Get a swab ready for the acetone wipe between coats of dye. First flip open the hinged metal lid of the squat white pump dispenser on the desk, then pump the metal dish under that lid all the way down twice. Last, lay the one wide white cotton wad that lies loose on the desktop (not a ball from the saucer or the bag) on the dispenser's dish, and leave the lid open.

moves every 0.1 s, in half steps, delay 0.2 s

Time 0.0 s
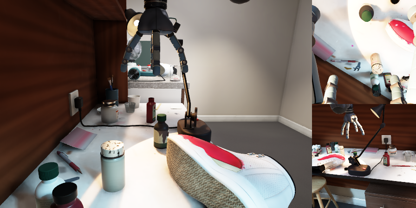C514 R500508392500600500506500400150t500414647i586500647m500586647r414500647e563450413

hold
Rt500508503i496500502m500496502r504500502
Rt500537510i481501507m500481507r519501507
Rt500569507i458503510m499458510r542502510
Rt500592490i446504508m499446508r554503508
Rt500580476i450503502m499450502r550502502
Rt500548478i468502499m500468499r532501499
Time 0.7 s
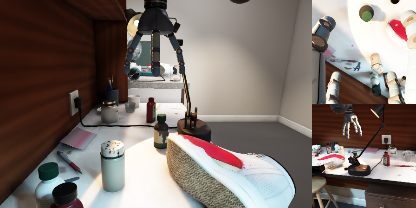C514 R500508392500600500506500400085t500462657i562502655m500562655r438501655e563450413

Ri490501499m500491499r510500499
Rt500503498i497500499m500496499r503500499
Rt500498501i493499492m500491491r506499492
Rt500488507i493497474m501489473r507498474
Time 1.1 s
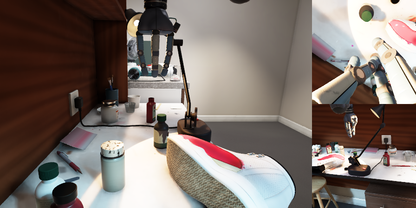C514 R500508392500600500506500400000t500521637i525504656m499529657r475503656e563450413

Rt500481510i496496458m501492457r502498459
Rt500481509i507497461m501495459r495498461
Rm501493468r491499476
Rt500495500m500503487
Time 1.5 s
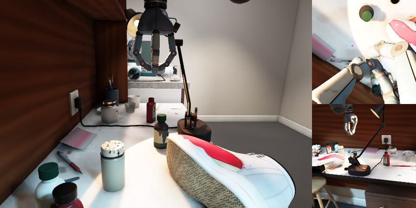C514 R500508392500600500506500400000t500512642i514501625m500524632r485501625e563450413

Rt500496501m500505496r496500497
Rt500498501m500503498
R498506499499504502500
R495516496496510507500
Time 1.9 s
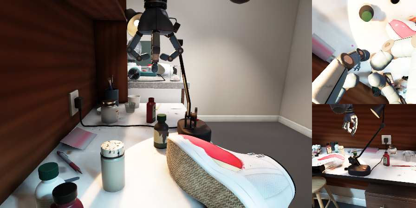C514 R500508392500600500506500400005t500501646i523500609m500522609r478500609e563450413

R490530497494520513500
R484544497491532521500
R482552503488540527500
R484552513490544531500
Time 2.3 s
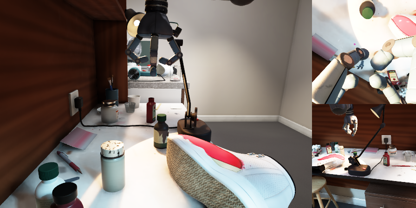C514 R498513391493600497495497400007t500500647i523500609m500523608r477500608e567453414

R481548526492544532500
R484544536495544532500
R488538547496544533500
R494530552499542533500
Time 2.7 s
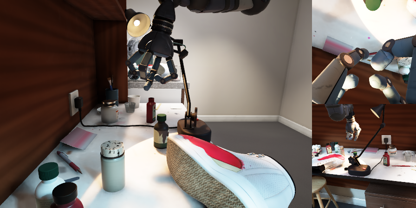C514 R493524395470595496465485407007t500500647i523500609m500523608r477500608e577459416

R498520550501534527500
R500510538502522520500
R499504523501512511500
R501502508501506506500
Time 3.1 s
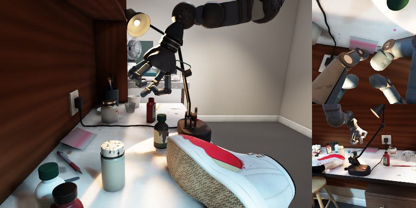C514 R491529405452587506445475420007t500500647i523500609m500523608r477500608e585464418

hold
hold
hold
B504501500
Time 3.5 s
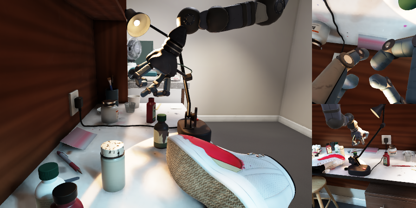C514 R491529407448585508443473422007t500500647i523500609m500523608r477500608e586464418

B515504500
B530507500
B543510500
B552512499
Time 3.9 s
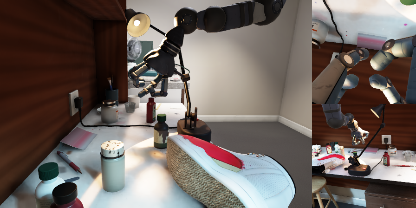C514 R486529405448585508443473422007t500500647i523500609m500523608r477500608e580464416

B556514499
B556514500
B550512500
B540509500
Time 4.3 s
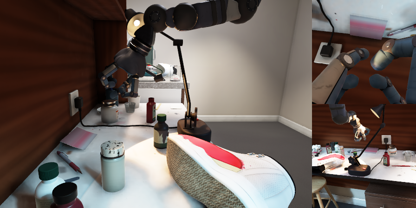C514 R462529398448585508443473422007t500500647i523500609m500523608r477500608e557464409

B527506500
B513503500
hold
hold
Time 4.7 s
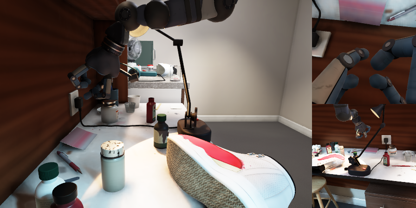C514 R449529395448585509443473422007t500500647i523500609m500523608r477500608e544464406

hold
hold
hold
hold
R500508500e500508500
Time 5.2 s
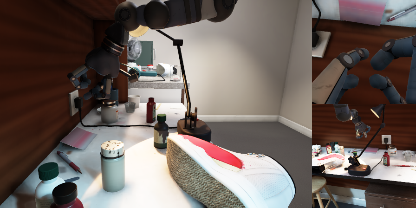C514 R450529395448585509443473422007t500500647i523500609m500523608r477500608e544464406

R500524500e500524500
R500538500e500538500
R500544500e500542500
R500540500e500542500
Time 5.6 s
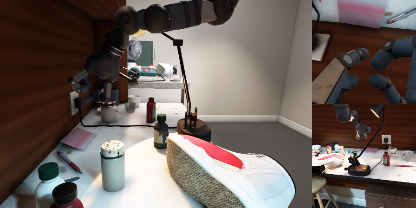C514 R450534395448585509443473422007t500500647i523500609m500523608r477500608e544469406

R500530500e500534500
hold
hold
hold
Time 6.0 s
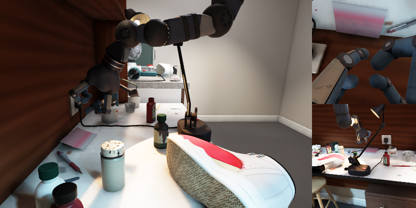C514 R450541395448585509443473422007t500500647i523500609m500523608r477500608e544476406

hold
R500500503
R501500514500506503500
R502502530502512507500
R506500553506522512500
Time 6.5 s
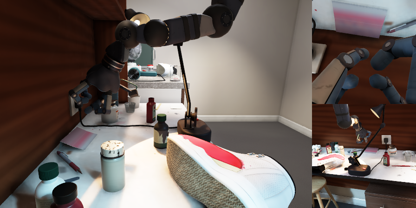C514 R450540395448585509443473422007t500500647i523500609m500523608r477500608e544475406

R512500574509530515500
R520498586512532517500
R525494590513532519500
R532490591515532517500
